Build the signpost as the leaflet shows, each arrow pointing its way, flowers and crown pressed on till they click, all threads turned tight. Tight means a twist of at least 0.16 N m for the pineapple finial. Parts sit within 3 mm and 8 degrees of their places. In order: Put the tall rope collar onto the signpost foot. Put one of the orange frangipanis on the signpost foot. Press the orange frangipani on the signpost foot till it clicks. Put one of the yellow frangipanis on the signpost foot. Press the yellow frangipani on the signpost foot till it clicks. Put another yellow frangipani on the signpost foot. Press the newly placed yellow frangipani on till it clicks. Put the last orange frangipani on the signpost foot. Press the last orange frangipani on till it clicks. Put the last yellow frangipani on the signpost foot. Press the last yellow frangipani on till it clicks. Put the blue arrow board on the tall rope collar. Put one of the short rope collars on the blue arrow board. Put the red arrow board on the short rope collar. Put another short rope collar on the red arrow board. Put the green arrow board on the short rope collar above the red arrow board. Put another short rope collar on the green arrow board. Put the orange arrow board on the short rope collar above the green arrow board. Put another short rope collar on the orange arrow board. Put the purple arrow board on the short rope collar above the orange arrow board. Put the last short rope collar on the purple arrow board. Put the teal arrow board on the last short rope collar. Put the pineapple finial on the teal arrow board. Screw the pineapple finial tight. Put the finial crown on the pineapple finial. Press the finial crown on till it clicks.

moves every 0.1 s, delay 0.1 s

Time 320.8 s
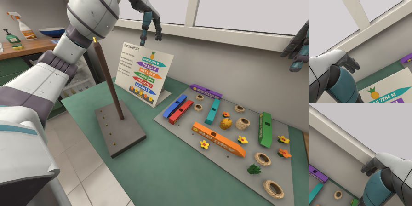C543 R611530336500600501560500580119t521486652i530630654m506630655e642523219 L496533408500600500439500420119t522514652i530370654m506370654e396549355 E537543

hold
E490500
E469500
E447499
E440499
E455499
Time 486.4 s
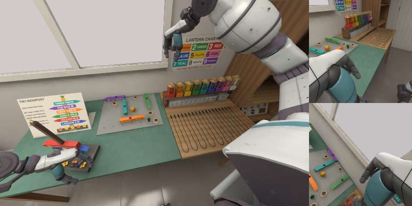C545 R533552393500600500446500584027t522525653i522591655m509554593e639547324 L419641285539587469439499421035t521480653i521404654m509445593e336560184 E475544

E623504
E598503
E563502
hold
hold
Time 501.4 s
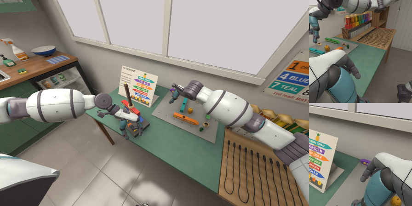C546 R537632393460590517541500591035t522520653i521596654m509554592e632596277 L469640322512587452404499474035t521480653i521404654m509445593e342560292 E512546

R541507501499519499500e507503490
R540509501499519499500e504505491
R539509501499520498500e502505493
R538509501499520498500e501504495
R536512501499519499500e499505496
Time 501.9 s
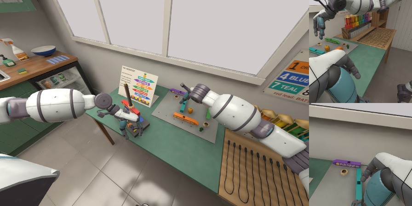C546 R560636394470591530571500571035t522520653i521596654m509554592e634598272 L469640322512587452404499474035t521480653i521404654m509445593e342560292 E512546

R535513502499519499500e498506497
R535512502499519499500e497506499
R534515501499519499500e495507500
R532515501499519498500e494507502
R532515502499519498500e492507504
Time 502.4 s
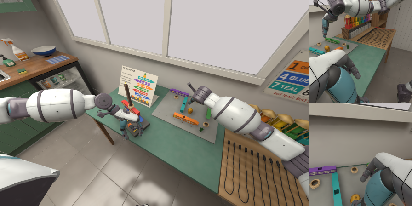C546 R580643395482591537591501541035t522520653i521596654m509554592e633601270 L469640322512587452404499474035t521480653i521404654m509445593e342560292 E512546

R531518502499519499500e491508505
R530518502499520499500e490508506
R530518501499520499500e489508507
R529519502498519499500e488508508
R529518502499519500500e487507509
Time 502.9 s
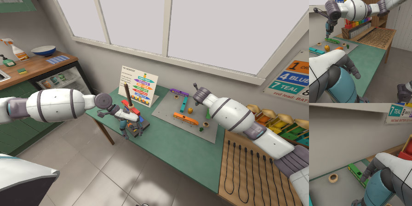C546 R598652395497592540600500506035t522520653i521596654m509554592e629605272 L469640322512587452404499474035t521480653i521404654m509445593e342560292 E512546

R529518502499519500500
R530518502499519499500
R530518502499519499500
R528518502499518500500
R526516502499517500500e486501514
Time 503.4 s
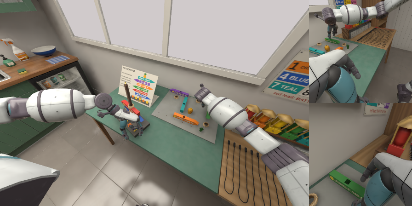C546 R614660396509592538597501474035t522520653i521596654m509554592e623608276 L469640322512587452404499474035t521480653i521404654m509445593e342560292 E512546

R519512502499513499500
R513507501499509499500
R505504500
R502501500
R500500500
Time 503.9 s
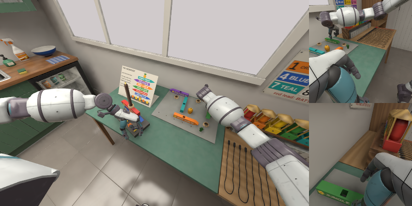C546 R624666397517593533589500454035t522520653i521596654m509554592e618609281 L469640322512587452404499474035t521480653i521404654m509445593e342560292 E512546

hold
hold
hold
R501501508500501500500t500504500i501497500
R502503516t500505500i501495500
R502509518t500505500
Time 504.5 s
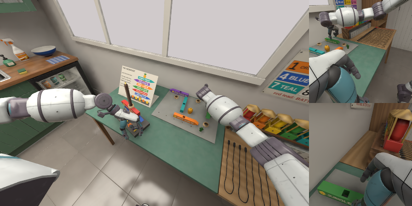C546 R624667399517593533589500454032t522522653i522594654m509554592e617609282 L469640322512587452404499474035t521480653i521404654m509445593e342560292 E512546

R502517515t500501500i500499500
R502519511t500505499i500495499m500500499
R503516506t500501500i500498500m500500501
R502509502t500504500i500496500m500500499
Rt500499500i500501500m500500501
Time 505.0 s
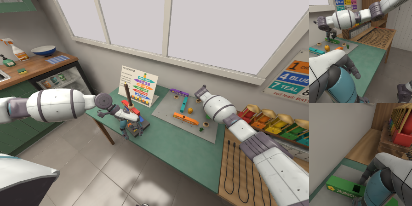C546 R625675405517593533589500454024t522527653i522589654m509554592e609609288 L469640322512587452404499474035t521480653i521404654m509445593e342560292 E512546

Ri500501500
hold
R500501500t500501500i500500501
R500502500t500504500i500497500
R499502499i500496500
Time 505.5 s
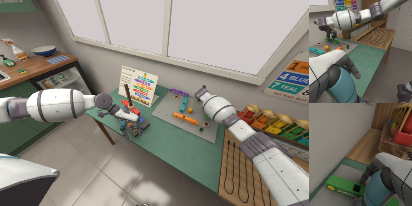C546 R625675405517593533589500454024t522528653i522589655m509554593e609609288 L469640322512587452404499474035t521480653i521404654m509445593e342560292 E512546

R499502499t499504500i500495500
R500502500t499503500i500496500
R500503500t500503500i501495500
R500503500t500503500i500495500
Rt500503500i500495500
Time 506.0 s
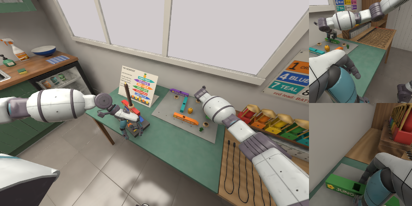C546 R625677405517593533589500454015t521533653i523583655m509554593e609610288 L469640322512587452404499474035t521480653i521404654m509445593e342560292 E512546

Rt500504500i500501500
Rt500499500i500499500
Rt501509498i502488497m500500498
Rt502519494i504477493m500499496
Rt503528491i505471490
R500498500m500500496
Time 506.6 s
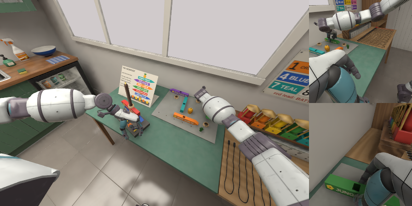C546 R625677405517593533589500454011t521535653i524579655m509554590e609610288 L469640322512587452404499474035t521480653i521404654m509445593e342560292 E512546

R500491500t503528491m500500496e505495501
R499483499m500500496e509493500
R497473496500498500500m500500496e514493495
R493469493500494500500e519494489
R489473488500490500500t504528491m500500496
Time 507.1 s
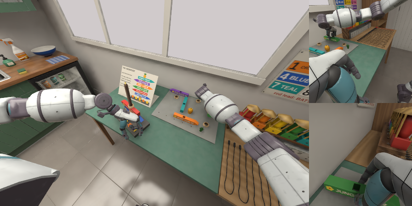C546 R624666403517592534590500457011t521535653i524579655m509554584e615607285 L469640322512587452404499474035t521480653i521404654m509445593e342560292 E512546

R485483483499486501500
R482488480499483501500m500501497
R481487479500482500500
R480488478500481500500e527495472
R479489479500481501500t505528491m500501498e527492473
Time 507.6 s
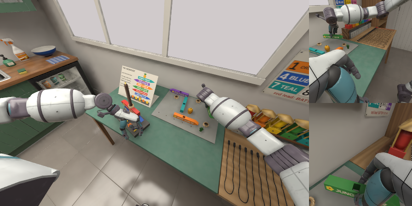C546 R613658393506592538599499487011t521536653i524579655m509555580e629606271 L469640322512587452404499474035t521480653i521404654m509445593e342560292 E512546

R479488479499481501500
R480489478499481501500
R480487479500480501500
R480488479500480501500
R479488479499481501500
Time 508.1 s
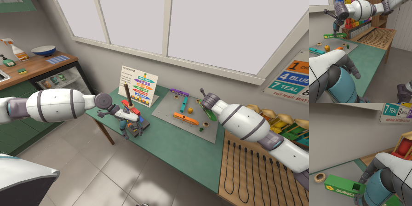C546 R603652383494593537598499519012t521536653i524579655m509555578e639603260 L469640322512587452404499474035t521480653i521404654m509445593e342560292 E512546

R479488479499481501500e519486479
R480489480500481501500e519484479
R481489481500481501500
R481490481499481501500
R482491481499481501500
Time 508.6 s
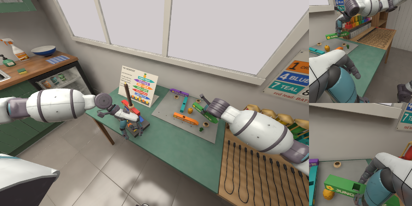C546 R591645372481593532586499552012t521536653i524579655m509555578e648596249 L469640322512587452404499474035t521480653i521404654m509445593e342560292 E512546

R482492482500480501500
R483493483500480501500
R483495483500481501500
R483496484500481501500e511484486
R484497485500481501500
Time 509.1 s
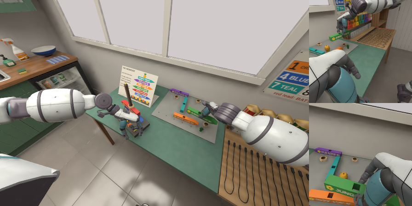C546 R580642361471593522559499581012t521536653i524579655m509555578e655588238 L469640322512587452404499474035t521480653i521404654m509445593e342560292 E512546

R485497486500481501500
R485499485499480502500
R485500486499481501500
R486501487500481501500
R486502487500481501500
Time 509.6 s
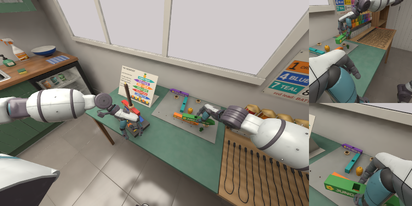C546 R572641353465593511530500595012t521536653i524579655m509555578e658583234 L469640322512587452404499474035t521480653i521404654m509445593e342560292 E512546

R487502488500481501500
R488504489500481501500
R488506490500481501500e503490502
R488506490499481501500t506528490
R489506491499481501500
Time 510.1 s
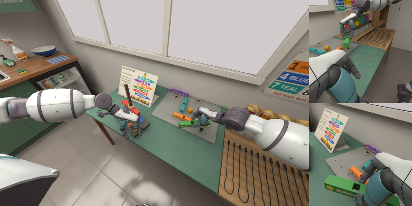C546 R564644345463593497491500600012t522536653i524579655m509555578e660577233 L469640322512587452404499474035t521480653i521404654m509445593e342560292 E512546

R489508491500481501500
R489510491500481501500
R490511492500481501500
R490512492499481501500
R490512493499481501500
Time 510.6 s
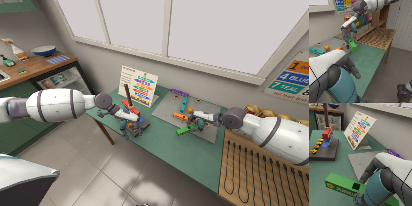C546 R559649340466593486460500592011t523536653i524580655m509555578e660577237 L469640322512587452404499474035t521480653i521404654m509445593e342560292 E512546

R490512493499481500500
R490512493500481500500
R490512493500481500500t503527491
R490513492499481500500
R490513492499481501500
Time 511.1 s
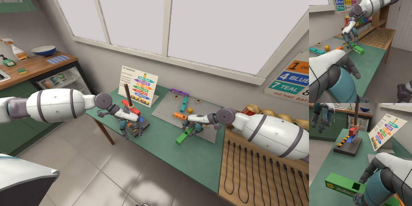C546 R553657335474593473428500569011t523536653i524580655m509555578e655583246 L469640322512587452404499474035t521480653i521404654m509445593e342560292 E512546

R490513493500482500500e490509518
R490512493500482500500e489508519
R490512492499481500500e488510519
R491512492499482500500e487510518
R491511493500484500500e488509517
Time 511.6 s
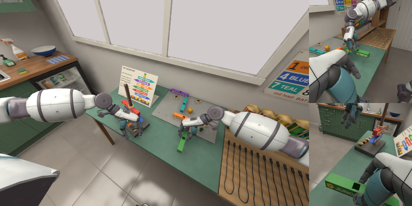C546 R548663331484593466410500543011t523536653i524580655m509555578e650587254 L469640322512587452404499474035t521480653i521404654m509445593e342560292 E512546

R493508496500489500500
R496509497499494500500
R498513498500496500500
R498520498500497499500
R498523499
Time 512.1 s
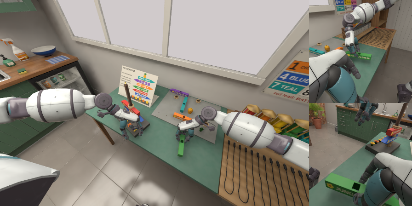C546 R546671329490593464404500528011t523536653i524580655m509555578e645593260 L469640322512587452404499474035t521480653i521404654m509445593e342560292 E512546

R499520500
R500515500
R500510500
R500505500
hold
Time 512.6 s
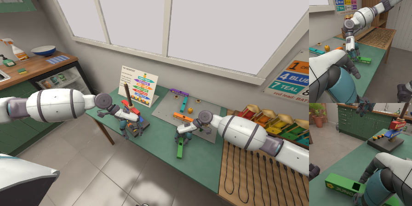C546 R546678329490593464404500527011t523536653i524580655m509555578e643596260 L469640322512587452404499474035t521480653i521404654m509445593e342560292 E512546

hold
R500501500t502520494i503479493 L505500500502501501500t500499500i500501500
Rt501507498i501493498 L511499501506502501500t500496500i500505500
Rt500499500i500501500 L518498501510503502500
R500499500 L525497501513504503500t500496500i500505500
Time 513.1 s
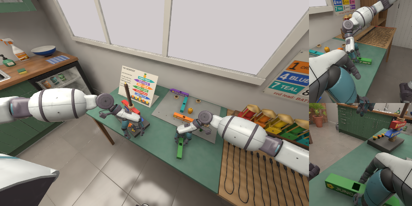C546 R546679329490593464404500527013t523535653i524581655m509555578e643596260 L473640322509590458403499476031t521477653i522408654m509445593e344560295 E512546

R500498500 L530496502515505504500t501500500i500501500
R500497500t500499500i500501500 L532496502517505503500t500496500i500504500m500500499
R501491500t501498500i500502500 L535497502517506503500t500499500i500501500m500501500
R501483500t500493500i499507500m500499504e506490500 L537499502517506502500m500501500e526508530
R503472501501502500500t499491500i498509499m500499507e510484497 L542502503517507502500t500499500m500500501
